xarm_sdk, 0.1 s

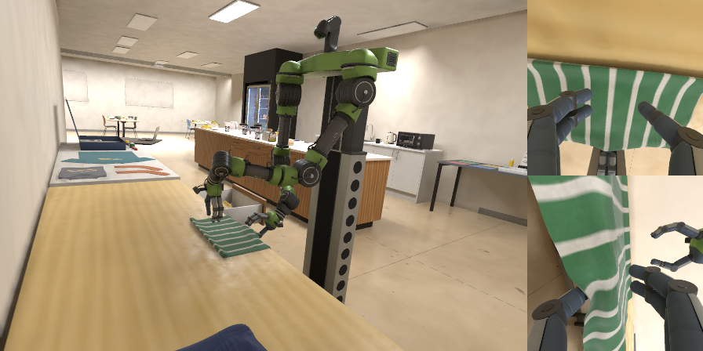R 403 9 807, 98 -1 -18, 18 0 98, 35, tips 0 -26 146, 12 26 147, -12 26 147. L 585 6 892, 0 0 -100, -1 -100 0, 57, tips 0 38 146, 12 -37 147, -12 -36 147. Base. Camera 1034 1042 1309, -54 -82 -21, -84 54 7
right.set_servo_cartesian([402.5, 8.9, 806.5, 100.2, 0.0, 89.6])
right.set_gripper_position(235)
right.move_thumb(0.0, -26.0, 146.0)
right.move_index(11.5, 25.6, 146.9)
right.move_middle(-11.5, 26.3, 147.0)
left.set_servo_cartesian([585.0, 6.4, 891.9, -179.9, 0.2, -0.3])
left.set_gripper_position(387)
left.move_thumb(0.0, 38.0, 145.7)
left.move_index(11.5, -36.6, 146.8)
left.move_middle(-11.5, -36.5, 146.8)
base.move(0.0, 0.0, 0.0)

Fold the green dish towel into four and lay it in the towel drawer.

right.set_servo_cartesian([401.1, 9.2, 809.2, 100.2, 0.0, 89.6])
right.set_gripper_position(108)
right.move_thumb(0.0, -16.0, 143.4)
right.move_index(11.5, 18.3, 145.3)
right.move_middle(-11.5, 18.4, 145.4)
left.set_servo_cartesian([584.9, 6.4, 891.9, -179.9, 0.1, -0.3])
left.set_gripper_position(389)
left.move_thumb(0.0, 37.6, 145.7)
left.move_index(11.5, -36.4, 146.9)
left.move_middle(-11.5, -36.2, 146.9)
base.move(-0.2, 0.0, 0.0)
